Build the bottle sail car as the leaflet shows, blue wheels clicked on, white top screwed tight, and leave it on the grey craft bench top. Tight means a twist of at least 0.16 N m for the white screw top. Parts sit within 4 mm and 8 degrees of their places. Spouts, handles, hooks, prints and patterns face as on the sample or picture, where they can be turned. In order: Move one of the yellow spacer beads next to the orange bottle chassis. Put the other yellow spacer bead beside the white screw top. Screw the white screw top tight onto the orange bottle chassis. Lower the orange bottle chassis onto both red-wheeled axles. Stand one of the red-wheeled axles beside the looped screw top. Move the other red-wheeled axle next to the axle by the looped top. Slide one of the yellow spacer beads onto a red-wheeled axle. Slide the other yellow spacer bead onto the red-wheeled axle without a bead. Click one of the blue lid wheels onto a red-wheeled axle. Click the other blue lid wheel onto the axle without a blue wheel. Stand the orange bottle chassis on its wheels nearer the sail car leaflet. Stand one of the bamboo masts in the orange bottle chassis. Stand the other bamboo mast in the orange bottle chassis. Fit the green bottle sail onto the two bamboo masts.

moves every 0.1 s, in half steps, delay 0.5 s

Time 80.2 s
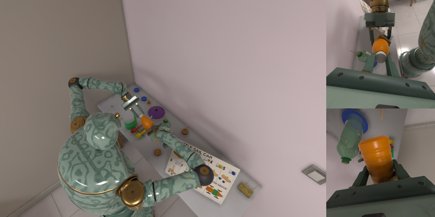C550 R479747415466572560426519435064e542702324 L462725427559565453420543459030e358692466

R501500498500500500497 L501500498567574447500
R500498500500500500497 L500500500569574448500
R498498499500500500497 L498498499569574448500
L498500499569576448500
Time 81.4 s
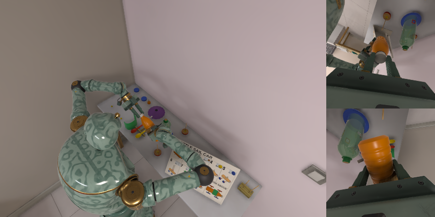C550 R479747415467572562426521436065e542702324 L462725427559565453559504580031e359700467

L499500497568578445500
R498500499497498501497 L498500499569578443504e500506500
L498500499569576443500
L498500499571576444500
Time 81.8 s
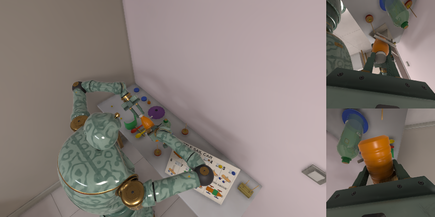C550 R479747415466572561426519436064e542702323 L462725427559566453580447526031e360703467

R498500499499498502497 L501500498570576446500
R498500499499498502497 L501498498568576445500
R499498497499498502497 L501498498563572449500
R499498497499498502497 L498498499554562456500
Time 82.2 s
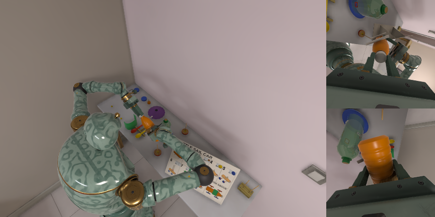C550 R479747415466572561426519436064e542702324 L462725427559565452548424456031e360705468

L498500499534538471500
R498500499 L500500500513514489500
R498500499500500500497
R498500499500500500497
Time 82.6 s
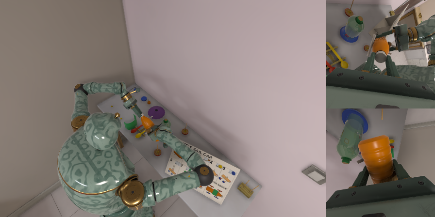C550 R479747415466572561426519436064e542702324 L462725427559566453485451414031e361708468

R498500499500498500497
hold
R498498499500500500497
R498498499501500498497
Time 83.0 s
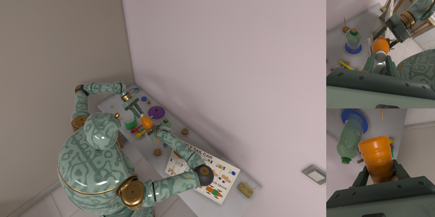C550 R479747415465572560426518435064e542702323 L462725427559566453460473413030e362710468

R498498499501498498497
hold
hold
L500500500500500500510
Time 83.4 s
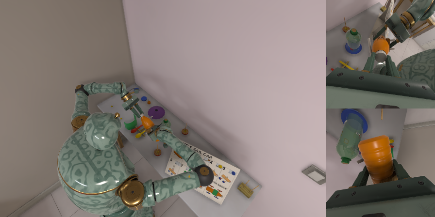C550 R479747415465572560426518435064e542702323 L462725427559566453460473412030e362710468

hold
hold
R501500498500502500497
R501500498500502500497 L499498497497496501500
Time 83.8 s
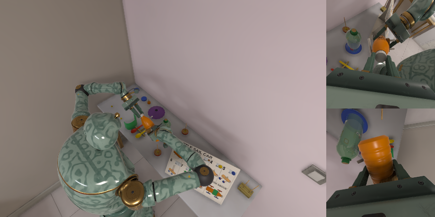C550 R479747415465572560426518435064e542702323 L462725427559566453460473412030e362710468

R500500500500500500497 L499498497482478515500
R498498499500500500497 L498500499463458531500e493486500
R498498499500500500497 L500500500449444542500
R500498500500500500497 L500498500443438545500
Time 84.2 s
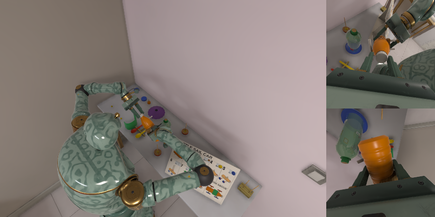C550 R479747415465572560427519435064e542702323 L462725427559566453460473413040e362710468

L499498497442434547500
R498500499500500500497 L498500499442434547500
R499500497501500498497 L498500499442434547500
L500498500441434548500
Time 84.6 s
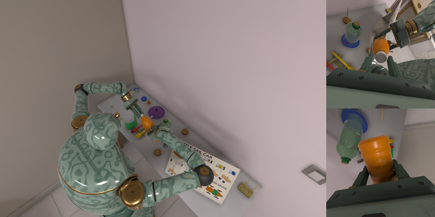C550 R479747415465572560426519435064e542702323 L462725427559566453483453413040e361708468

R500498500 L500498500441434548500
L498500499441434548500e497482498
R498498499500500500497 L498500499441434548500
R498500499500500500497 L498498499442434547500
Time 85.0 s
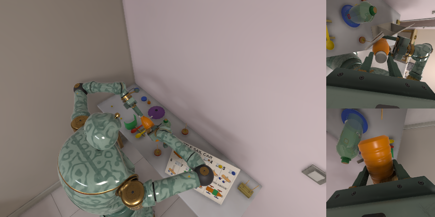C550 R479747415465572560426519435064e542702324 L462725427559566453533427440040e361706468

R500500500500500500497 L500498500447440543500
R500498500499500502497 L500500500454448538500
R499498497500500500497 L499500497471468525500
R501498498500500500497 L499498497
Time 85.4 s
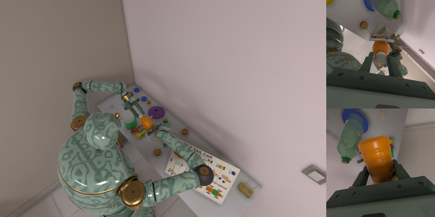C550 R479747415466572561426520435064e542702324 L462725427559566453577437508040e360704468

hold
L500500500500500500487
R498500499
hold
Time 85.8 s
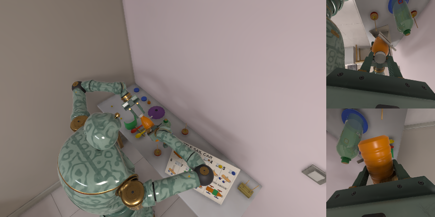C550 R479747415465572560426519435064e542702324 L462725427559566453577472558040e359702467

L498498499501500498495
L500498500505504496495
R498498499500500500497 L500498500519522484500
R498500499500500500497 L500498500537542469500
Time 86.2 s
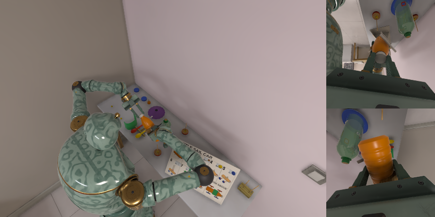C550 R479747415466572560426519435064e542702323 L462725427559566453576475560030e360702467

R498500499500498500497 L498500499552558459500
R498500499499498502497 L499500497558564453500
L499498497559568452500e502506501
L498500499562570451500
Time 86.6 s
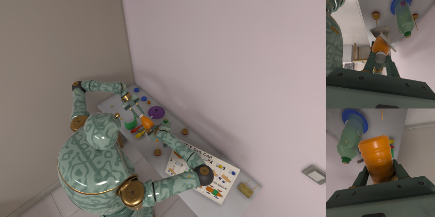C550 R479747415466572561426519436064e542702324 L462725427559566453577472557030e360702467

L500500500562568451500
R498500499499498502500 L500500500560568450500
L498500499562570451500
L499500497562568451500
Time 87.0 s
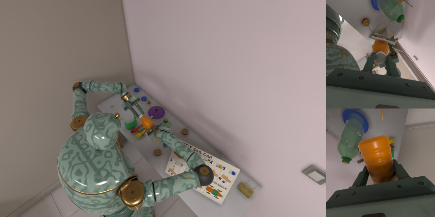C550 R479747415467572561426520436064e542702324 L462725427559565453577436508031e360704468

R499498497 L499498497560568450500e500506500
L499498497559568452500
L500500500556562457500
L500500500549554462500
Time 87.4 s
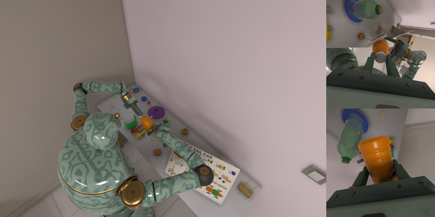C550 R479747415466572561426520435064e542702323 L462725427559565453539426446031e360706468

L500500500532534475500
hold
hold
hold
